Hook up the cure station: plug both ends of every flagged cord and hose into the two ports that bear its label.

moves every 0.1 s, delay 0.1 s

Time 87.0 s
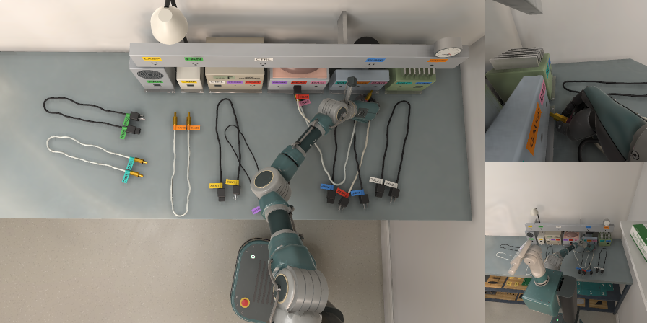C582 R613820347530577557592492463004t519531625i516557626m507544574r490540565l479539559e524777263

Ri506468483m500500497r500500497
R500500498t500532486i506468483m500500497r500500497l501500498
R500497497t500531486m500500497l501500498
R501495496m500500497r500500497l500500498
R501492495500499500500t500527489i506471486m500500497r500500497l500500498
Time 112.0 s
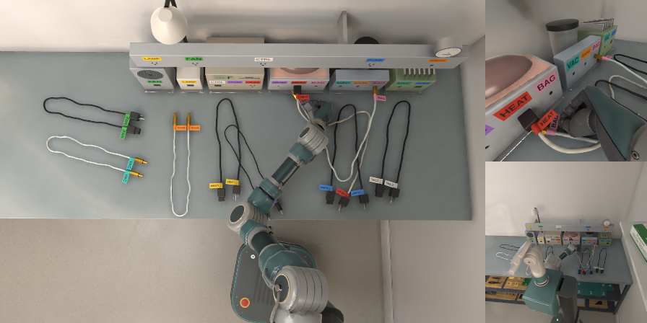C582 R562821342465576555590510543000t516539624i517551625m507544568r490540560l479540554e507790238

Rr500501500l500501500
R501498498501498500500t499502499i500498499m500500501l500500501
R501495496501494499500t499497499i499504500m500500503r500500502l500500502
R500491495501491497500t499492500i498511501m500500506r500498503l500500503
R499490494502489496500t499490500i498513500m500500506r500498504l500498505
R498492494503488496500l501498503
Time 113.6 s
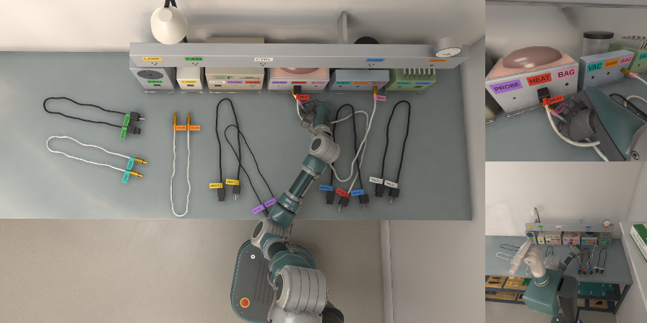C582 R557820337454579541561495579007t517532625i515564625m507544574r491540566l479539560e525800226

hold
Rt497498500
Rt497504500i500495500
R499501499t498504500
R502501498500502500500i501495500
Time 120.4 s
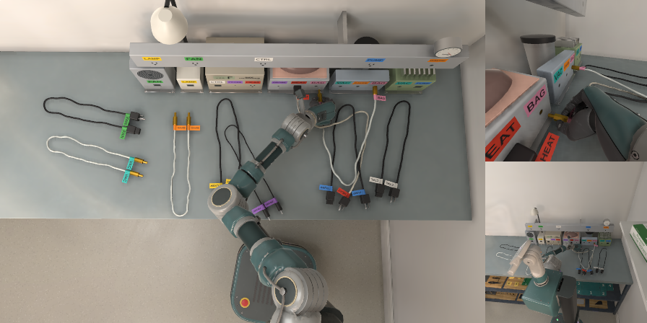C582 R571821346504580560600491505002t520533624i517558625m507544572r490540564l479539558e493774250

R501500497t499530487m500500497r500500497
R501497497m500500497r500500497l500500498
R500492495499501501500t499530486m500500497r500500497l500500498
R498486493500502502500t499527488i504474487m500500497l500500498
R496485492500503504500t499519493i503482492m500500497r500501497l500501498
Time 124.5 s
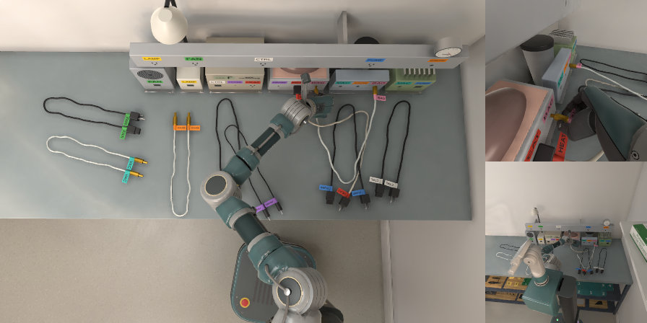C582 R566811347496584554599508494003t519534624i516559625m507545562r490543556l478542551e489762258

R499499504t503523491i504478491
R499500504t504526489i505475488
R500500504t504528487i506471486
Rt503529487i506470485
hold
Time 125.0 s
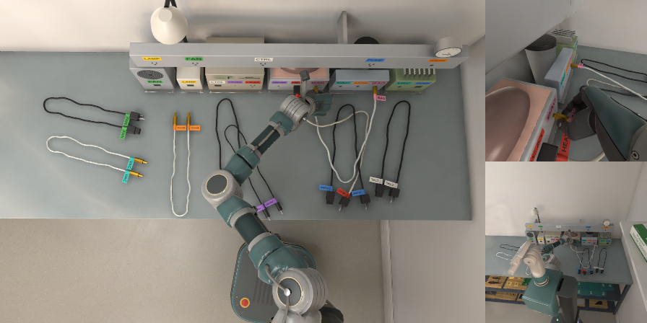C582 R565811349497585553599508494002t519535624i516559625m507545562r490543556l478542551e489761259

hold
R502499500
R503499499t503522491i505477490
Rt501508498i501492498
Rt500499500i500501500
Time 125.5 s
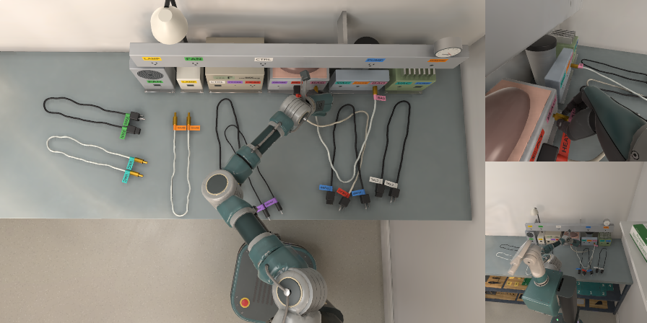C582 R565811349496585553599508494002t519535624i516559625m507545562r490543556l478542551e489761259

Rt500499500i500501500
Rt500499500i500502500
Rt501498500i500502500
Rt500495500i500505500m500500502r500499501l500499501
Rt498494500r500499504
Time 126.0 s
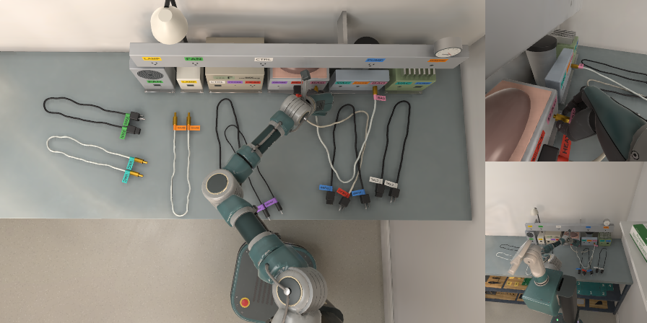C582 R566811349496585553599508494007t519532624i515562626m507545562r490543556l478542551e490761259

Rt497496500m500499507l501498505
Rt497498500m500497506r500499507l501499503
Rt498500500m499499507
R500499498498497495500m499501504r500499505l500499504
R499499498496493489500m500501504r500500502
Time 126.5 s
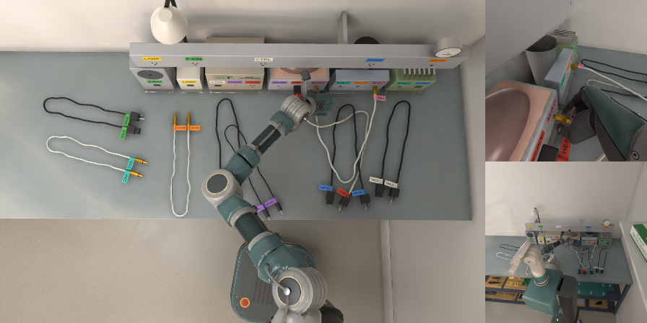C582 R566811349497585553600507494012t516527624i515566626m506543571r490541564l479540555e489761259

R499499498496492487500r500500502l500500504
R499499498496492486500m500500502l501500502
R499500496496492486500
R498501493496492486500t499501500i500498499
R498501488497493486500t498502500i500494499r500500499
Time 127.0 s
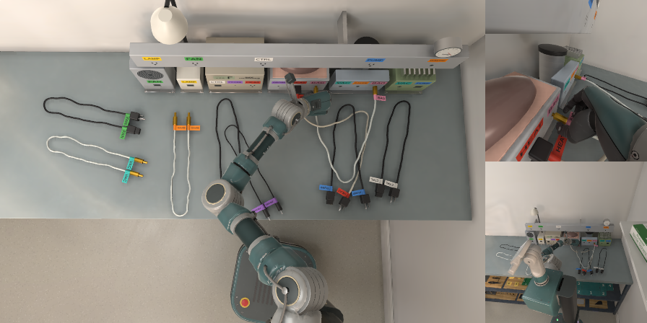C582 R565811348512588547598482509010t517530624i516566626m506544574r490540566l479539559e489769253

R498500485498494488500t499507498i501488497m500500498r500500497l500501498
R499500489499496493500t500513496i502483495m500500497l500500497
Rt498496501i499503501m500500501r500500501l500500501
Ri499510502m500500502r500500502l500500502
Rt498489503i498513503m500500502l500500502
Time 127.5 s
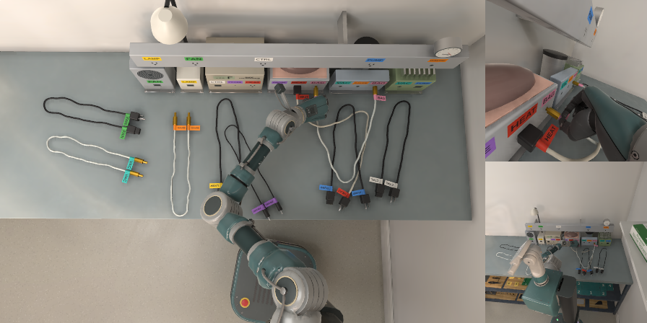C582 R565811343521587545593469517003t515533623i516560625m506544574r490540566l479539559e488775245

Rt499495501i499506501
Rt500496501i499501500
R500500499i500499500
R500502499499500500500t501496501
R500503499t501503500i501495500
hold
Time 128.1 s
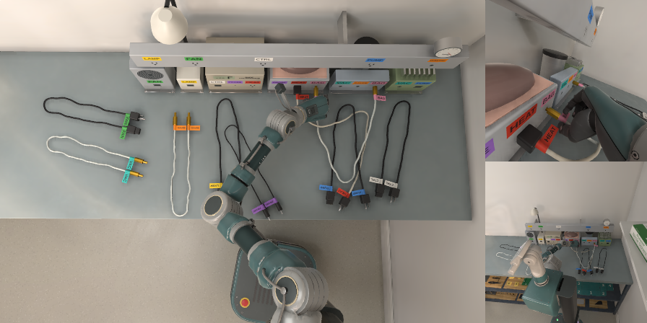C582 R565811343521587545594469517008t514531624i515565625m506544574r490540566l478539560e489775245

R500500499t501504500i500495500
Rt501503500i500495500
Rt500503500i500495500
Rt500503501i500499500
Rt500501500
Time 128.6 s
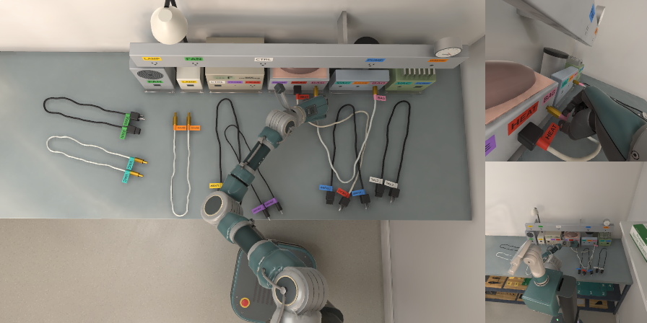C582 R565812343521587545593469517001t515535624i516559626m506544574r490540566l478539560e489775245

Rt501509497i502487496m500500499r500500499l501500499
Rt503520491i505476490m500500497r500500497l501500497
Rt504528486i506468484
R500499501t503529486m500500497r500500497
R499498505t503528487m500500497r500500497l501500498
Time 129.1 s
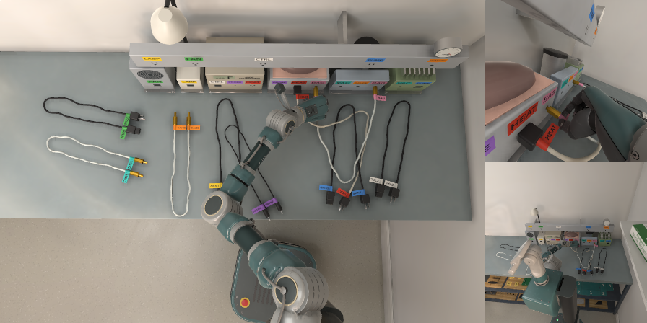C582 R565812343521587545594469517000t515537624i516556625m506544572r490540564l479539557e489775245

R498498508m500500497l501501498
R497499510t504528487i506469484m500500497r500500497l500501498
R497499512m500500497r500500497l500500498
R496500513
R495502514t505523490i505475488m500500497r500501497l500501498
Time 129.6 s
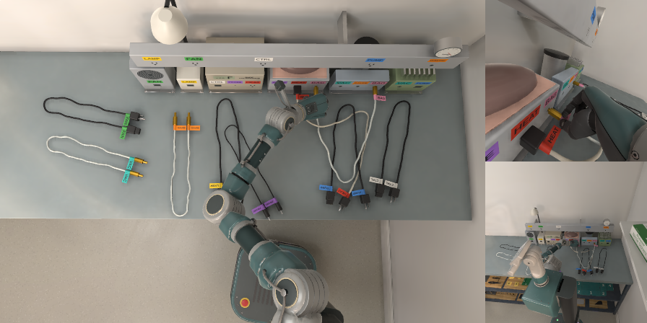C582 R565811345521587544594469516000t513538623i516555625m506544567r490540560l479540554e490774247

R495504514t502516493i504479490r500501498
R495506513
R494506512t502517493i504476489r499502499
R493507512t503518492i505475488
R492507512t503519491i505474487
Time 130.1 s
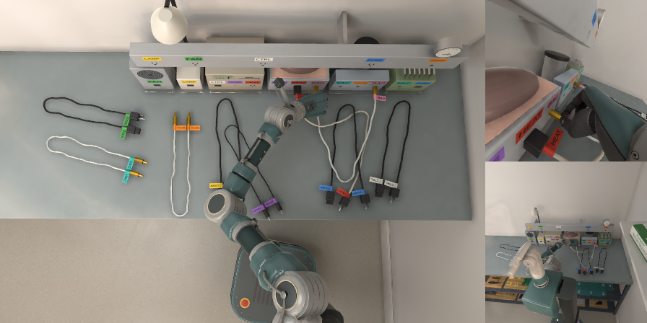C582 R565810346522587544594469515000t515543622i516555625m506544565r490541557l479541552e491774248

R495506509t503520490
R500505505t503521490i506472486m500501499l500501499
R502504502t503522489i506471485
hold
hold
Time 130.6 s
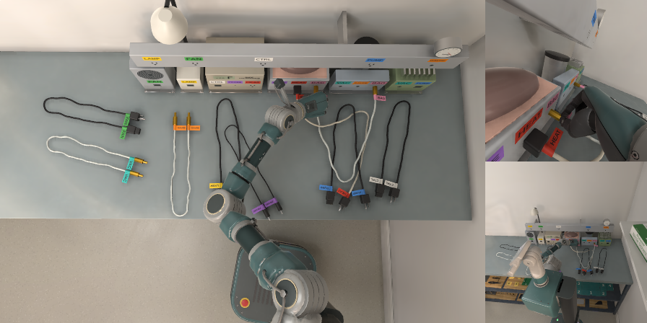C582 R565810346522587544594469516000t516543622i516554625m506545564r490543557l478542552e490774248

R500504500
R500504497
R500504498
R500503500m500500499r500500499
Rt501515493i504481490m500499501r500499501l501499501
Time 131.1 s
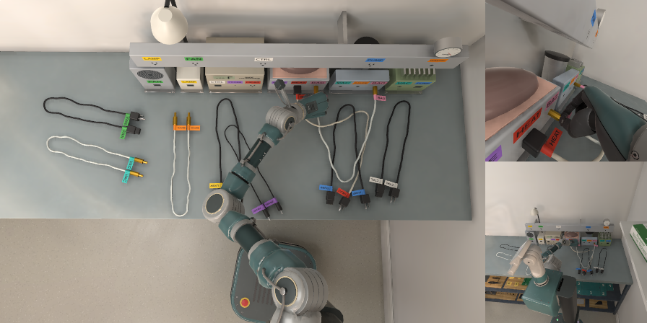C582 R565810346521587545593469517000t517542622i516553625m506545564r490543557l478542551e490775247

Rt499498499i500499497m500497505r500498504l500499503
Rt499487502i499511500m500499509r500498508l501497506
Rt498484502i498513501r500499505l501498506
Rt498483503i498514502m500500505
Rt499491501i499509501m500500502r500500502l500500502
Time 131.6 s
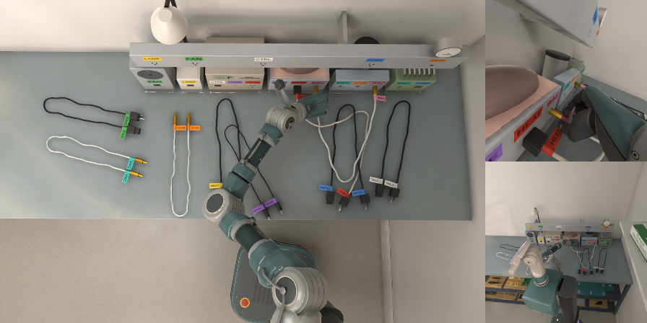C582 R565811346521587545593469517006t515532623i515564625m507544572r490540563l479539557e490775247

Rt499492501i500502500m500500502l500500502
R499499497t499491501r500500502
R497490491502499502500t499489501i500501500r500500502
R495480482504498504500t499488501i500501500
R495475474507495507500t499490501
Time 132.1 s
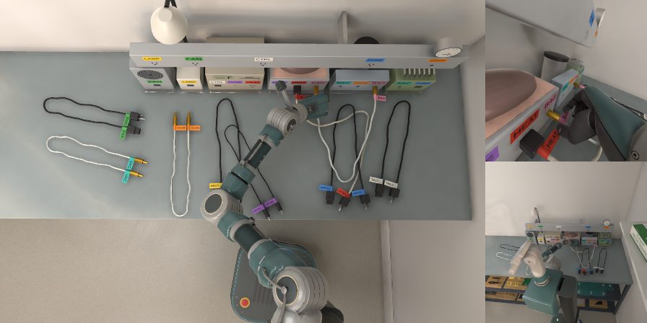C582 R565808344519587546594470517016t515525624i515569626m507544574r490540566l478539560e488774246

R497474470509491508500t500497500
R498479473506487506500t500504500
R496486480502483504500t501506500
R494491484501481503500
R493492485500480502500
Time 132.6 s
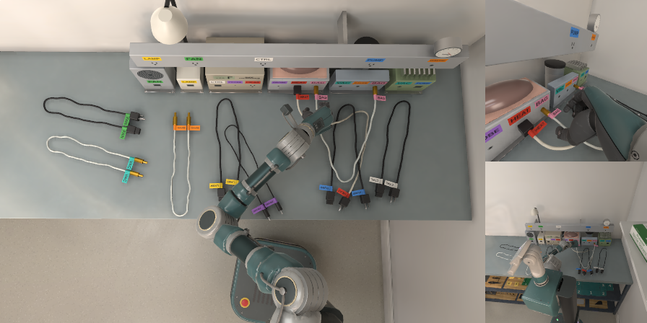C582 R561797331498583556591478536019t515523625i515569626m507544574r490540566l478539560e485779235

R493492485500480501500
R493493485500481501500
R494494484499481502500
R494494485499481502500
R494495485499481502500
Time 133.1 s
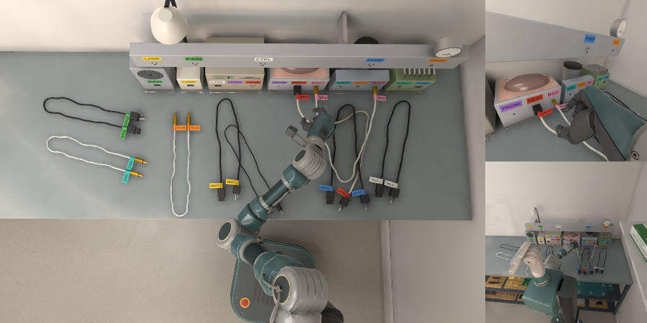C582 R556794323477583550573480566017t515524625i515569626m507544574r490540566l478539560e499792226

R494495485499481502500
R494495485499481501500
R493495486499481501500
R493496486499481501500
R493496486499481501500
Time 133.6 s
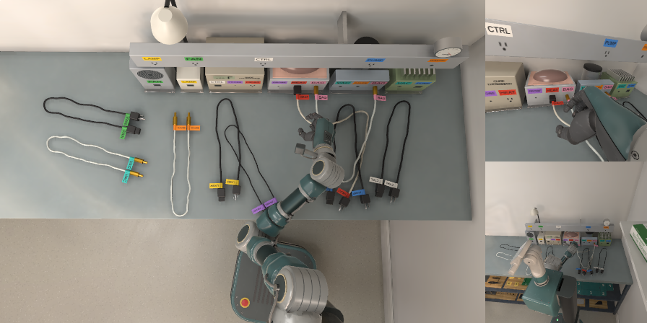C582 R551792315460584537545483587017t515524625i515569626m507544574r490540566l478539560e513798223

R493496485499481501500
R492496486499481501500
R492497486499481501500
R492497486498482501500
R492498486498482501500
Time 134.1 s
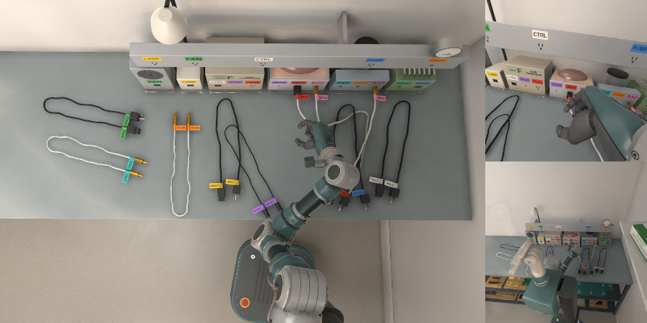C582 R547790307449584519512485598017t515524625i515569626m507544574r490540566l478539560e525801224

R492498486499481501500
R491498487499481500500e528501499
R491498487499481500500e532501496
R491499486498481500500e534500494
R491499486499481500500e537499493
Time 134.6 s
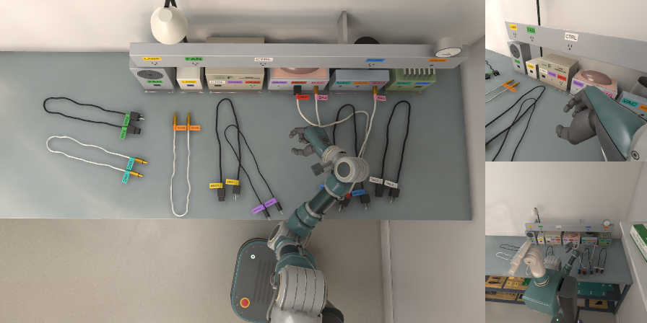C582 R542789300446584498478488597017t515524625i515569626m507544574r490540566l479539560e538801223

R491500486499481500500e540497491
R490500486499481500500e541495491
R490501486498482500500e540492493
R490501486499482500500e538490495
R489502486499481500500e537487497
